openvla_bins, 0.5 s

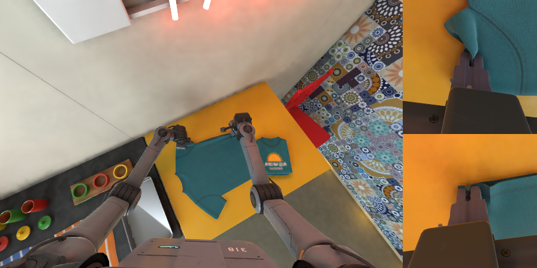R 200 -5 932, 0 31 95, 45 85 -28, 4. L -105 65 908, 0 31 95, -9 95 -31, 4. Base. Camera 1698, 0 -32 -95

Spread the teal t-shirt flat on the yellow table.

128 128 127 129 127 128 9 128 127 124 130 127 124 7 128 128 128
